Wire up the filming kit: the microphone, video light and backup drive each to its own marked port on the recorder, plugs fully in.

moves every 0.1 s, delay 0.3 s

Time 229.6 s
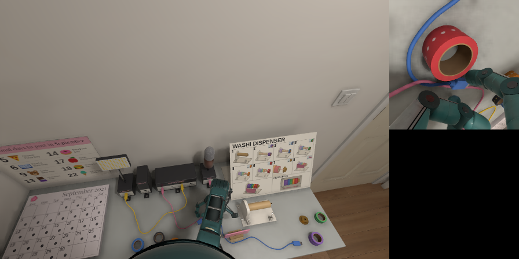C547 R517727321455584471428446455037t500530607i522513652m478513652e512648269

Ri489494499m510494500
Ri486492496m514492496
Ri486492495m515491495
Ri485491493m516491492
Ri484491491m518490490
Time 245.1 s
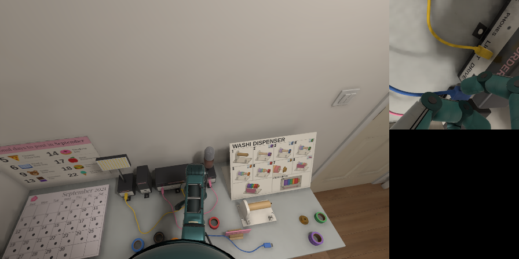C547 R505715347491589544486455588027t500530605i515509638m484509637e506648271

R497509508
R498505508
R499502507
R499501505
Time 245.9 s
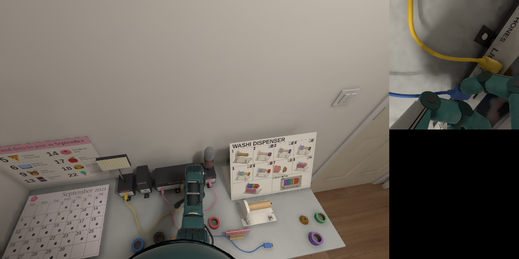C547 R503722352491589544487455588027t500530606i515509638m484509637e505645278

R499499507501500500500
R499499509
R499499510
R499499509
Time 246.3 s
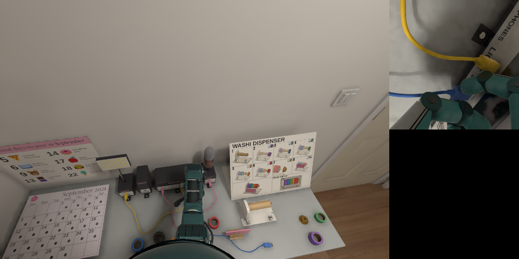C547 R503722354491589544487455588027t500530605i515509638m484509637e505644281

hold
hold
hold
hold
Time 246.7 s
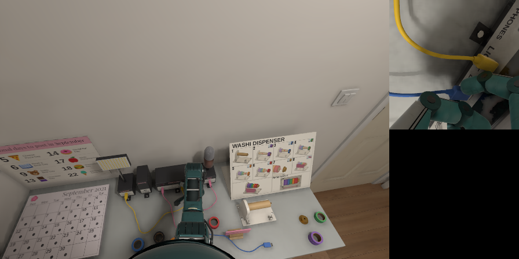C547 R503722355491589544487455588027t500530605i515509638m484509637e505644282

hold
hold
hold
Rt500499501i491495494m509495494
hold
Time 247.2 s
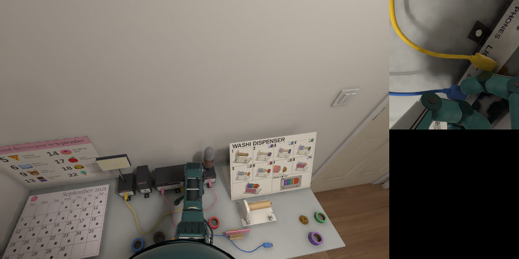C547 R503722355491589545487455588027t500529606i515509638m484509637e505644282

hold
Ri501500500m499500500
Ri502501501m498501501
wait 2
Rt500499501i502501501m498501501
Rm498501501
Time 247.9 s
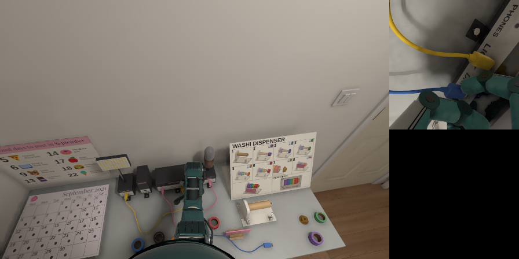C547 R503721356491589545487454588027t500529606i516509638m483510638e505644282

Rm498501501
Ri502501501m498501501
Rt500500499m498501501
Rm498501501
Rm498501501
Rt500501499m498501501
R500499500t500502500i520511508m488507506
R500496497
R501492493i520512507m491505504
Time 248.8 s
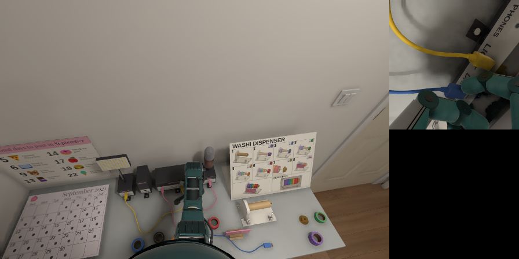C547 R503721356491589545487454588031t500528606i516509638m479512640e505644282

R501490493i521512504
R501492492i521512502
R501496494i501501503m500500503
Ri489494503m502499504
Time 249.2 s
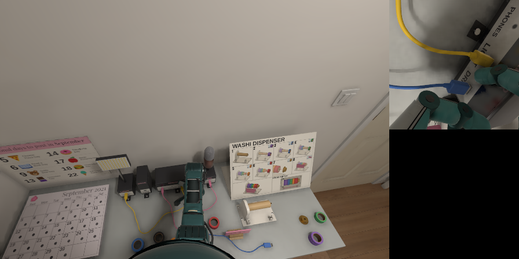C547 R503718353491589545487454588056t500530606i537522647m468518645e505645278

Ri488493503m503498504
Ri489494503m502499504
Ri492495502m509495503
Ri488493501
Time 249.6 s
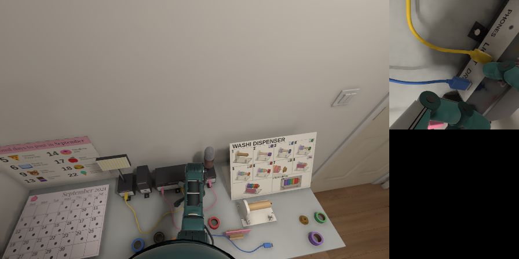C547 R504717352491589545487454588054t500530606i536521651m470518649e505646276

Ri489494500m507496501
hold
hold
hold
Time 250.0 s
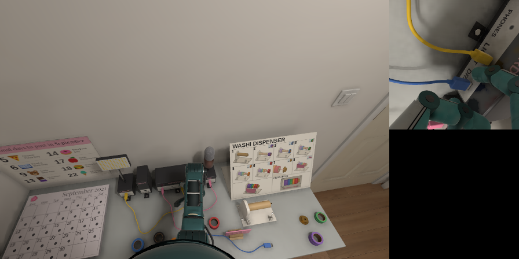C547 R504717352491589545487454588041t500530606i526515652m477513652e505646276

hold
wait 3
R500505499
R500510499
R500507500
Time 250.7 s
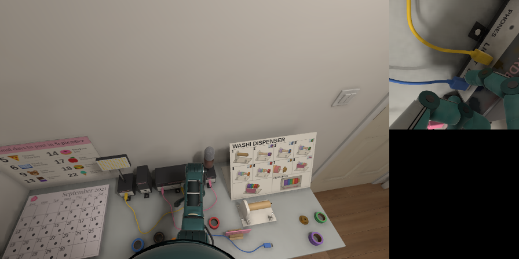C547 R504717352491589545487454588037t500530606i522513652m478513652e505646276

hold
hold
R500500500
Ri490494500m509495500
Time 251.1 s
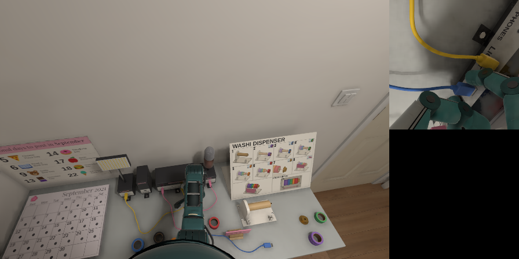C547 R504720351491589545487454588037t500530606i522513652m478513652e505646277

Ri485491496m516491496
Ri484491495m516491495
Ri483490492m517490492
Ri482490490m519489489
hold
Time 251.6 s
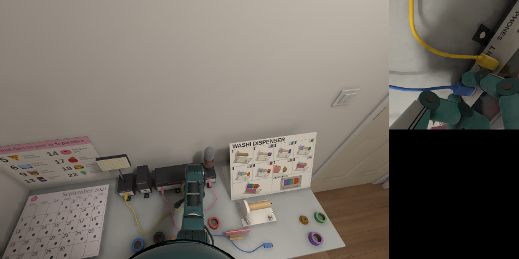C547 R504720352491589545487454588026t500530606i514508652m485509652e505646277

hold
hold
hold
hold
Ri480489488m519489489
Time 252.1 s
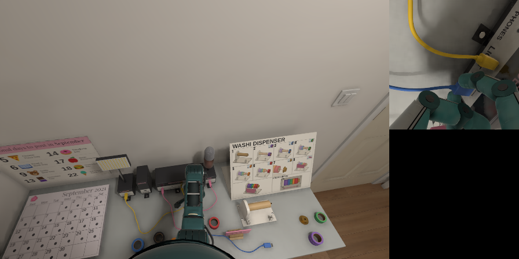C547 R504720352491589545487454588025t500530606i514508652m486508652e505646277

Ri480488487m520488487
hold
hold
hold
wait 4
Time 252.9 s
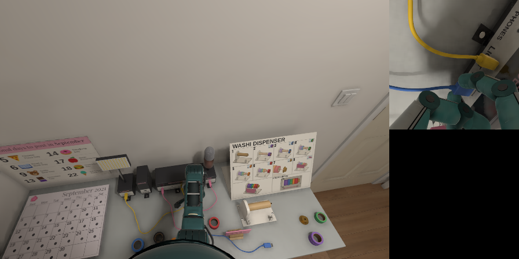C547 R504720351491589545487454588024t500530606i513508652m486508652e505646277

R500498501
R499497503
R499497505
R498498508
R498498510
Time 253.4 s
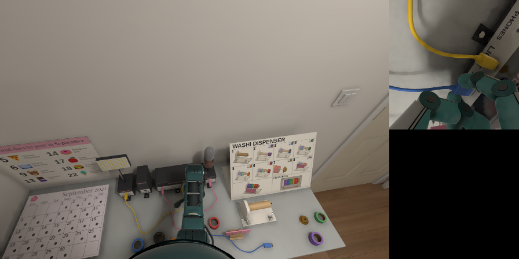C547 R504720352491589544487455588024t500530606i513508652m486508652e505646277

R498497513
R497497515
R497497516
R498497514
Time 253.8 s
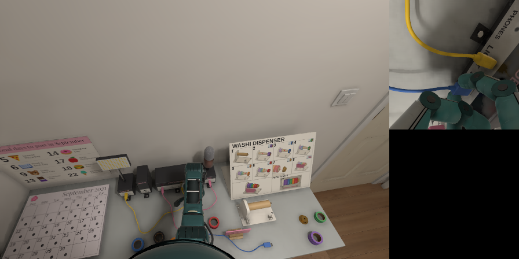C547 R503719353491590543487456589024t500530606i513507651m486508652e505645280

R498496515
hold
hold
R498496515
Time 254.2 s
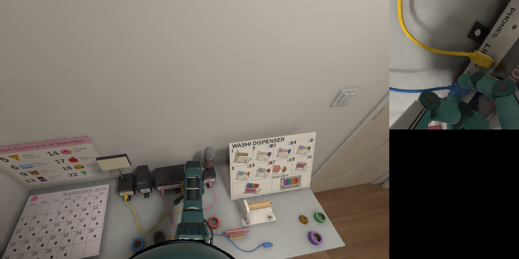C547 R503719355492590543487456589024t500530606i513507651m486508652e505644282

R498496514
R498497510
R499498506
R500499502
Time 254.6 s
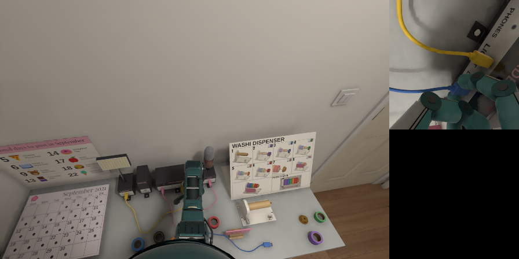C547 R503719355492590543487456589024t500530606i513507651m486508652e505644283

R500500499
R500500499
hold
R500499499
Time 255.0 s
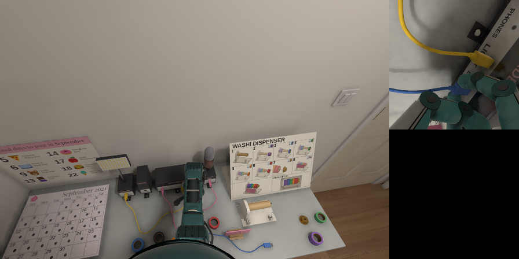C547 R503719353491589544487455588024t500530606i513508651m486508652e505645278

hold
hold
Ri498499498m502499497
Ri511506499m490506499
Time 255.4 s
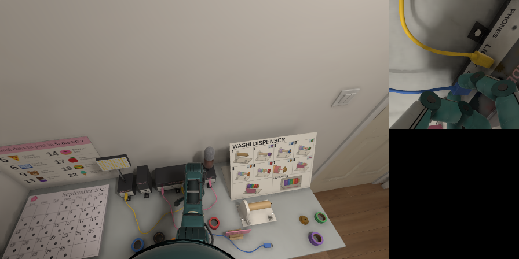C547 R503719353491589545487454588024t500530606i513508651m486508652e505645278

Ri510506498m490506498
Ri510506498m490506498
Ri504502501m496502501
Ri499500502m502499502
Ri497498502
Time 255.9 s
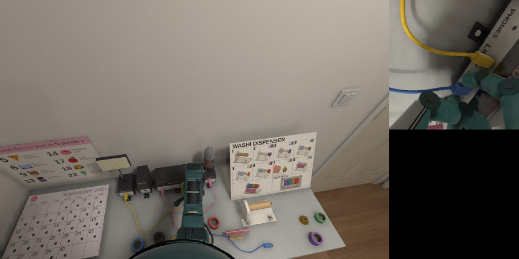C547 R503719353491589545487454588036t500530606i521512650m478513650e505645278

Ri497498501m504498501
R500500500i498499501
hold
hold
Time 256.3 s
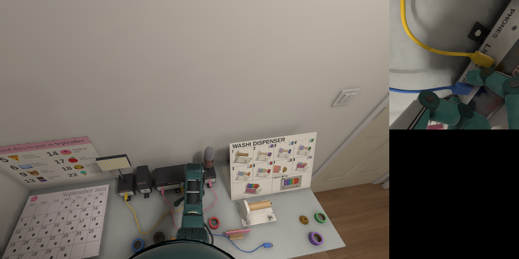C547 R503719353491589545487454588037t500530606i522513652m478513652e505645278

R502491494t500477520i502501484m498501484
R505482485501502500500t500448529
R513479476502508500500t500449525
R521480470502513499500t500465512
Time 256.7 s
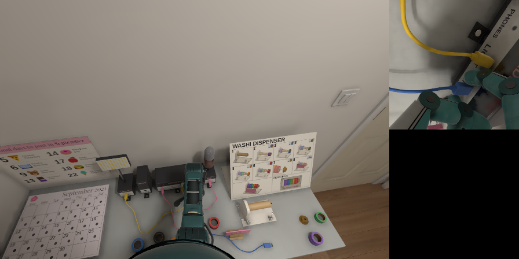C547 R504718352491589545487454588031t500526611i520511649m480512649e505646276

R525486470502517499500
R527492473503519499500
R527495475503519499500
R527495474503519499500
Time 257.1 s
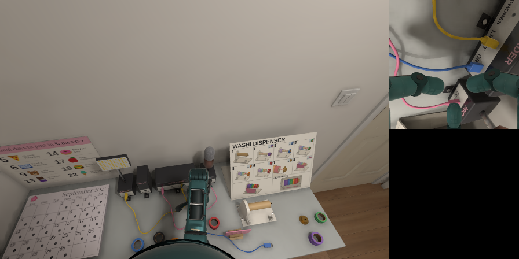C547 R513709339502587549505451587036t500474637i523513636m477513636e506650263

R527495474503518499500
R527495474503518498500
R528495475503519498500
R528496476502519499500
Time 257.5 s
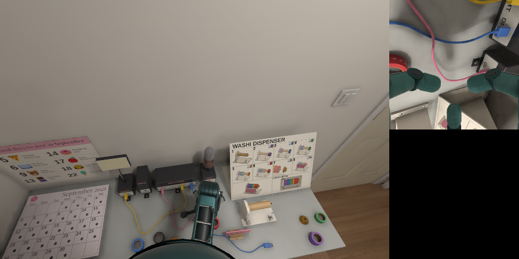C547 R524707329515585550525448581036t500473637i523513636m477513636e506652250

R529499478501519499500
R530502480500519499500
R530503482500519500500
R530504481500519500500
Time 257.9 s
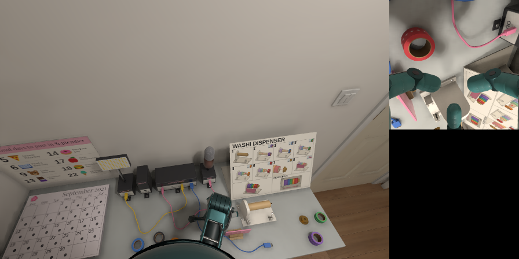C547 R539706317532583545549445568036t500473637i523513636m477513636e504652243

R531504481500519500500
R531503481499519500500
R531503481499519500500
R531503482499519500500
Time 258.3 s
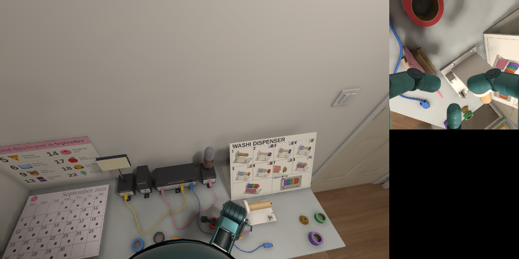C547 R553707309543583534566445551036t500473637i523513636m477513636e504652242

R530504483500519500500
R529507484500519500500
R526513487499519500500
R523517491499519500500
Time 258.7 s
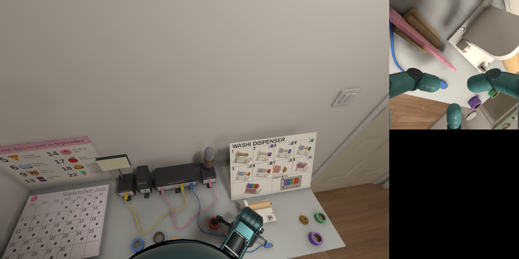C547 R565709301550584522577446533036t500473637i523513636m477513636e506652245

R519517493500516501500
R515516495500513501500
R511512496500510500500
R508508497500508500500
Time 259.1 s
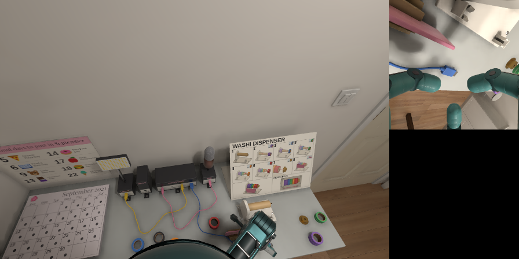C547 R576715296553585507584447511036t500473637i523513636m477513636e511652250

R503504498
R501501500
hold
hold
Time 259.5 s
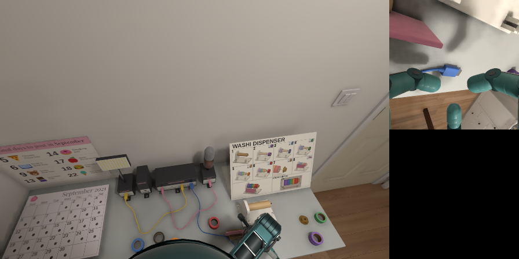C547 R579719295553585501585447501036t500473637i523513636m477513636e514652252

Rt500515505
Rt500512508
Rt500520498
Rt500527484
Rt500527482
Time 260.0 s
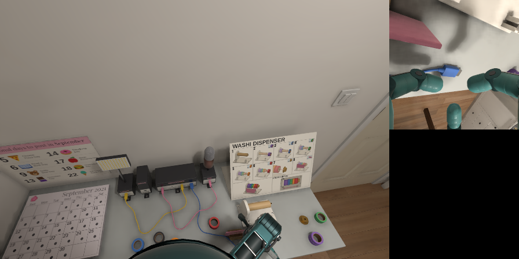C547 R579719295553585501585447501030t500483642i523513636m477513636e514652252

Rt500524480
Rt500520480
Rt500516482
hold
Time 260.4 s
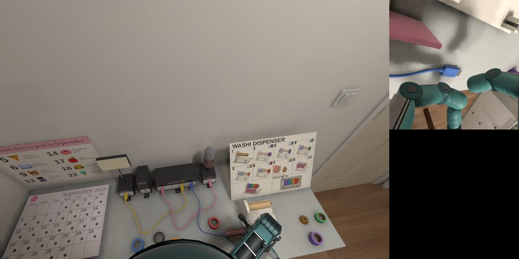C547 R579719295553585501585447501027t500514624i523513636m477513636e514652252

hold
R500508501500502500500
R500516501500504500500
R500521501500504500500
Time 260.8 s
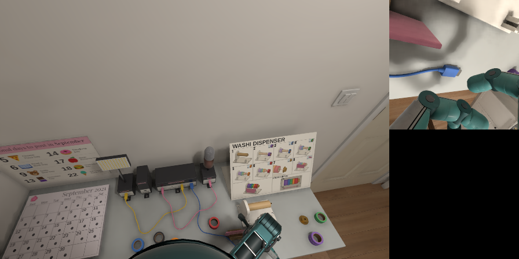C547 R579719295553585501585447501038t500529607i523513636m477513636e514652252

R500523501
R499518500500501500500
R500510500
R500504500
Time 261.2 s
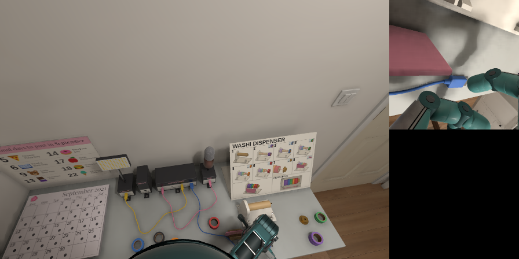C547 R579729295553585498585447497038t500530606i523513636m477513636e516651254

hold
hold
hold
Ri491495503m509495503
